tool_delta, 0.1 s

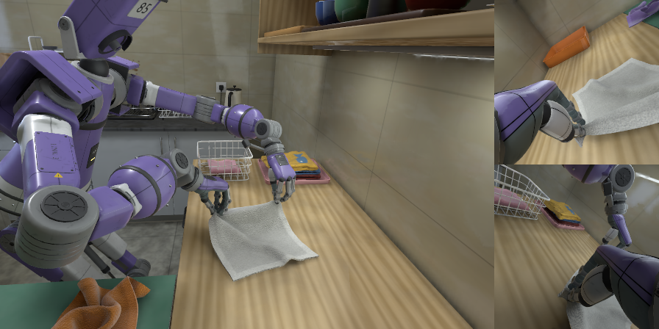R -75 444 727, 12 98 13, 78 -17 60, 0, tips 16 37 125, 22 52 126, 4 49 125, -13 47 122. L 112 437 785, 1 100 -6, -45 6 89, 0, tips 15 -38 125, 22 -52 126, 2 -50 125, -13 -47 122. Base. Camera 528, 1 38 92, 100 -4 0

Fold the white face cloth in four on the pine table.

R493502473498503496500t504544474i497471485m501487492r500500500 L496513474505501486500t506456475i496529485m503511493 B500500500
